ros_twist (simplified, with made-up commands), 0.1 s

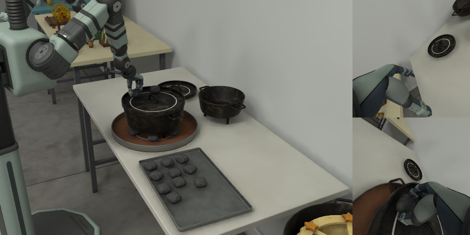R 495 -76 906, 0 -1 -100, 94 34 0, 41, tips 11 11 104, 20 65 105, 6 65 105, -8 36 47. L 570 323 1051, 1 0 -100, -100 0 -1, 81, tips 12 10 103, 20 -88 105, 5 -90 106, -9 -34 55. Base. Camera -461 -1524 1675, 57 68 -46, 77 -64 0

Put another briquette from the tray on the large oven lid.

right_twist: {linear: {x: 0.000, y: -0.002, z: 0.015}, angular: {x: 0.00, y: 0.00, z: 0.00}}
right_gripper: {position: 0.044}
right_thumb: {thumb_x: 0.000, thumb_y: 0.000, thumb_z: 0.000}
right_index: {index_x: 0.000, index_y: 0.000, index_z: 0.000}
right_middle: {middle_x: 0.000, middle_y: 0.000, middle_z: 0.000}
right_ring: {ring_x: 0.000, ring_y: 0.000, ring_z: 0.000}
left_twist: {linear: {x: 0.000, y: 0.000, z: 0.000}, angular: {x: 0.00, y: 0.00, z: 0.00}}
left_gripper: {position: 0.081}
left_thumb: {thumb_x: 0.000, thumb_y: 0.000, thumb_z: 0.000}
left_index: {index_x: 0.000, index_y: 0.000, index_z: 0.000}
left_middle: {middle_x: 0.000, middle_y: 0.000, middle_z: 0.000}
left_ring: {ring_x: 0.000, ring_y: 0.000, ring_z: 0.000}
cmd_vel: {linear: {x: 0.000, y: 0.000}, angular: {z: 0.00}}
